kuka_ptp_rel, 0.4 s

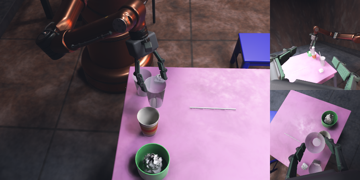R joints 87 73 -30 91 -107 99 36, 784 -318 756, 38 -2 -92, -6 -100 0, 81. L joints 43 44 27 133 -78 69 -37, 539 127 899, 38 -92 -7, -86 -33 -39, 138. Torso joints 37. Camera 1327 -770 1543, -54 36 -76, 63 77 -8

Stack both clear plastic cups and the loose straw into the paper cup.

R: PTP_REL {A1 -1.20, A2 1.66, A3 0.36, A4 -4.95, A5 -0.08, A6 -1.72, A7 -3.33}
R: GRIP(79.0)
